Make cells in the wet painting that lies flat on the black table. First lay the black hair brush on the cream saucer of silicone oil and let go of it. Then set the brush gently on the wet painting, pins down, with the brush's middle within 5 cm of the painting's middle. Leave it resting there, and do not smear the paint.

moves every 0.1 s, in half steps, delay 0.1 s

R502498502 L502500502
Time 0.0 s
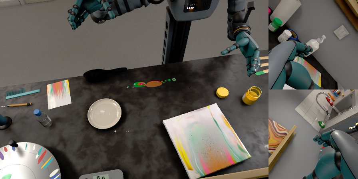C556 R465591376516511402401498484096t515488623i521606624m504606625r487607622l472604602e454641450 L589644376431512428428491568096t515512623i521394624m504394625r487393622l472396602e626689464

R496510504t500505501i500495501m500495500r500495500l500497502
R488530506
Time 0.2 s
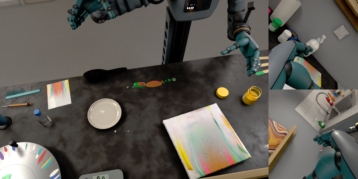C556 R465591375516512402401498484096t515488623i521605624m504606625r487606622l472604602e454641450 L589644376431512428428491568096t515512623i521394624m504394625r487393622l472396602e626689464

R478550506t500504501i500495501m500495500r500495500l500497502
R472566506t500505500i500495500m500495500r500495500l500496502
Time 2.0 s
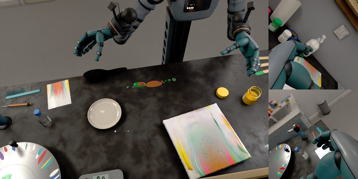C556 R448643388462543418412511547083t515497624i521596625m504596625r488597622l473596606e475675450 L589644376431512428427491568096t515512623i521394624m504394625r487393622l472396602e626689464

R506536522516528492500e584528451
R504536526516530492500e576520462
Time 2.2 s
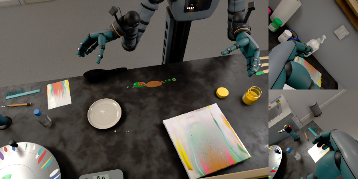C556 R449647390456550425418510556084t515497624i521596625m504596625r488597622l473596606e486680442 L589644376431512428427491568096t515512623i521394624m504394625r487393622l472396602e626689464

R504536526516530492500e564514470
R506534526514530492500e554508476
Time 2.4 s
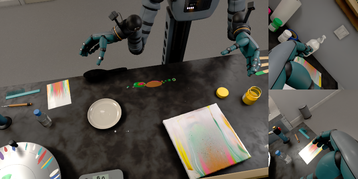C556 R449651393450556434425509565084t515497624i521596625m504596625r488597622l473596606e494682438 L589644376431512428427491568096t515512623i521394624m504394625r487393622l472396602e626689464

R506536526514530492500e548506482
R506536526516530492500e544502486
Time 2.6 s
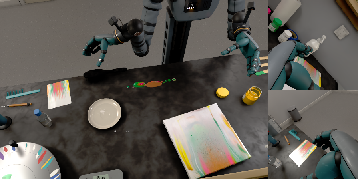C556 R449655396444561443433508574084t515497624i521596625m504596625r488597622l473596606e501683436 L589644376431512428427491568096t515512623i521394624m504394625r487393622l472396602e626689464

R504538524516532492500e540500488
R502540524516532492500e534500488
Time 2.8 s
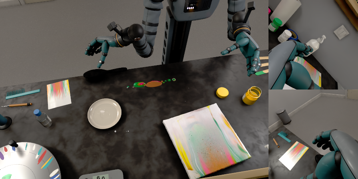C556 R449660399440566454442505581084t515497624i521596625m504596625r488597622l473596606e506684434 L589644376431512428428491568096t515512623i521394624m504394625r487393622l472396602e626689464

R502542524516530492500e532500490
R502544524514530492500e528498490
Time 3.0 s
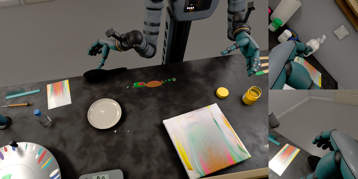C556 R449665402438570466452501588084t515497624i521596625m504596625r488597622l473596606e509684433 L589644376431512428427491568096t515512623i521394624m504394625r487393622l472396602e626689464

R500548522514530492500e526498492
R500552522516530490500e522496490
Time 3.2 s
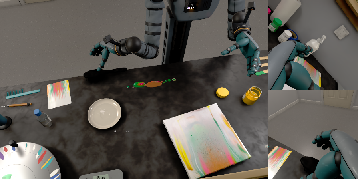C556 R450670405437574477463497593084t515497624i521596625m504596625r488597622l473596606e513684432 L589644376431512428427491568096t515512623i521394624m504394625r487393622l472396602e626689464

R498552520514528492500e526494488
R496552518512526494500e532490482
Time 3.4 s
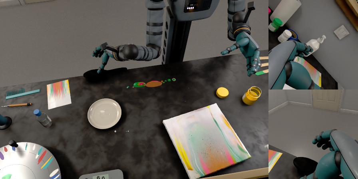C556 R449676407437577489474492596084t515497624i521596625m504596625r488597622l473596606e515684431 L589644376431512428427491568096t515512623i521394624m504394625r487393622l472396602e626689464

R496548514510520494500e530488480
R496538512508514494500e522488482
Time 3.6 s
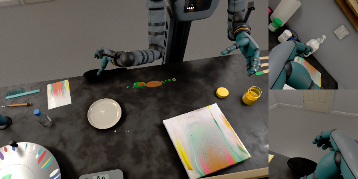C556 R449682409439579498482489598084t515497624i521596625m504596625r488597622l473596606e519683430 L589644376431512428427491568096t515512623i521394624m504394625r487393622l472396602e626689464

R498524508504510496500e514490488
hold
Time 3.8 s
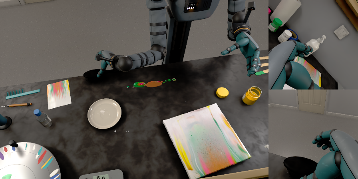C556 R448686410440580503487486598084t515497624i521596625m504596625r488597622l473596606e521681428 L589644376431512428427491568096t515512623i521394624m504394625r487393622l472396602e626689464

R502500502500500500500
hold
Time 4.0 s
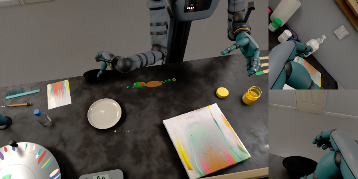C556 R448687410440580504488486598084t515497624i521596625m504596625r488597622l473596606e522681427 L589644376431512428428491568096t515512623i521394624m504394625r487393622l472396602e626689464

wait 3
R500498504
hold
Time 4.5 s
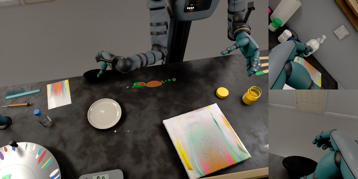C556 R448687410440580504488486598084t515497624i521596625m504596625r488597622l473596606e522681427 L589644376431512428427491568096t515512623i521394624m504394625r487393622l472396602e626689464

hold
R502502502t500501500i500498500l500499500
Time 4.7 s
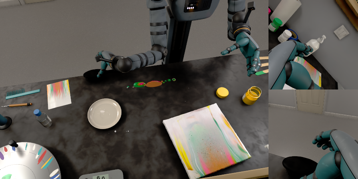C556 R448687411440580504488486598084t515497624i521596625m504596625r488597622l473596606e522681428 L589644376431512428427491568096t515512623i521394624m504394625r487393622l472396602e626689464

R498516502t500505500i500493500m500495500r500495500l500495502e494506508
R496534502t500505500l499495502e492510514
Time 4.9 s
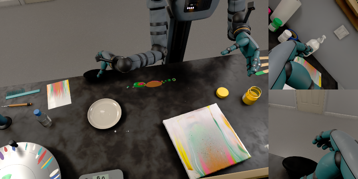C556 R448687411440580504488486598083t515498624i521596625m504596625r488597622l473595607e522681428 L589644376431512428427491568096t515512623i521394624m504394625r487393622l472396602e626689464

R494540502t500505500i500493500m500495500r500495500l499494501
R494540502t500505500i500493500m500495500r500495500l500496500
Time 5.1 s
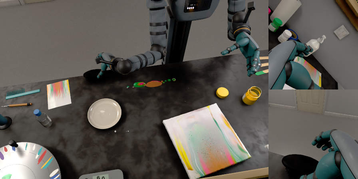C556 R448691411440580504488486598075t515501624i521590625m504593625r488593622l473590609e521682429 L589644376431512428427491568096t515512623i521394624m504394625r487393622l472396602e626689464

R496534502500500500500t500505500i500493500m500495500r500495500l500498500
R496524502t500505500i500494500m500495500r500495500l499501499
